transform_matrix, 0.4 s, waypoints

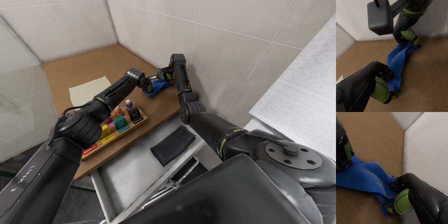R 695 -323 836, 1 -14 -99, 100 9 0, 37, tips 15 21 124, 21 73 125, 4 73 126, -13 74 121, -27 75 109. L 631 -165 838, -3 -12 -99, -94 35 -2, 35, tips 15 -22 124, 21 -72 125, 4 -72 125, -13 -73 122, -28 -74 109. Base. Head -25 50. Camera 94 -34 1306, 58 -27 -77, -42 -91 0
right matrix: -0.087 0.996 0.008 0.695 0.987 0.087 -0.137 -0.323 -0.137 -0.004 -0.991 0.836; gripper: 0.037; thumb: 0.015 0.021 0.124; index: 0.021 0.073 0.125; middle: 0.004 0.073 0.126; ring: -0.013 0.074 0.121; little: -0.027 0.075 0.109
left matrix: -0.351 -0.936 -0.027 0.631 -0.928 0.351 -0.124 -0.165 0.125 -0.018 -0.992 0.838; gripper: 0.035; thumb: 0.015 -0.022 0.124; index: 0.021 -0.072 0.125; middle: 0.004 -0.072 0.125; ring: -0.013 -0.073 0.122; little: -0.028 -0.074 0.109
base: 0.000 0.000 0.000
head: -0.437 0.872

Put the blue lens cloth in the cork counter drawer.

right matrix: -0.087 0.996 0.008 0.695 0.987 0.088 -0.138 -0.323 -0.138 -0.005 -0.990 0.834; gripper: 0.038
left matrix: -0.351 -0.936 -0.028 0.631 -0.928 0.351 -0.124 -0.165 0.125 -0.018 -0.992 0.835; gripper: 0.036; thumb: 0.015 -0.021 0.124
head: -0.440 0.872
